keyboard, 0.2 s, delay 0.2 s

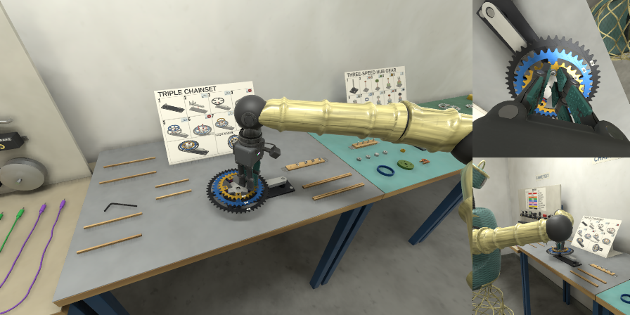R 39 444 481, 0 100 0, -56 0 -83, 14. Base. Camera 1383, 0 59 81, 100 0 0

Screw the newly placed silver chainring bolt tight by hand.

> r1 s4 q23
